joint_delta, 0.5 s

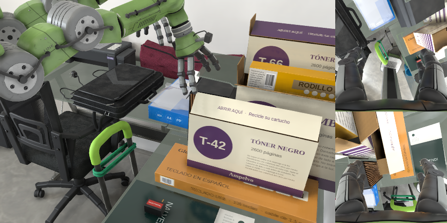R joints -25 46 51 1 126 104 -41, 703 -13 1132, 33 -25 -91, -82 -55 -14, 126, tips 18 -74 147, 18 74 147, -18 74 147, -18 -74 147. L joints 7 33 68 14 124 146 -139, 638 252 1192, 7 -4 -100, 27 -96 6, 126, tips 18 74 147, 18 -74 147, -18 -74 147, -18 74 147. Torso joints 828. Camera 274 -805 1562, 31 79 -52, 93 -37 0

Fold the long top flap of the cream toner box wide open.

R486547430503509477413500t500500500i500500500m500500500r500500500 L512500501499501501498500
